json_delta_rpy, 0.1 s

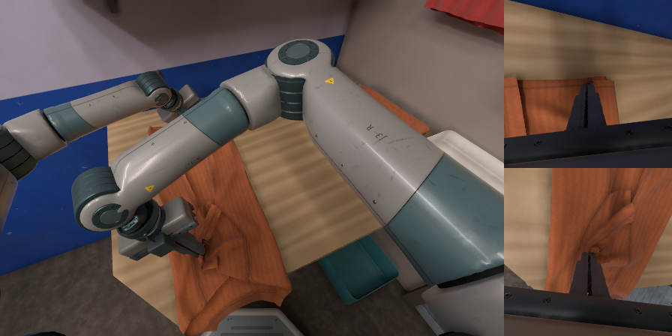R 312 126 841, 6 -31 -95, 40 -86 30, 3. L 805 196 832, 56 -24 -79, 36 -79 50, 2. Base. Head 0 50. Camera 133 3 1350, 64 0 -77, 0 -100 0

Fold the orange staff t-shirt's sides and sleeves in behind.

{"right": {"position": {"x": 0.0, "y": 0.1, "z": 0.0}, "rotation": {"roll": -0.6, "pitch": 0.0, "yaw": 0.0}}, "left": {"position": {"x": -1.0, "y": 3.0, "z": 0.0}, "rotation": {"roll": -0.6, "pitch": -0.6, "yaw": 0.0}, "grip": 0.00}}
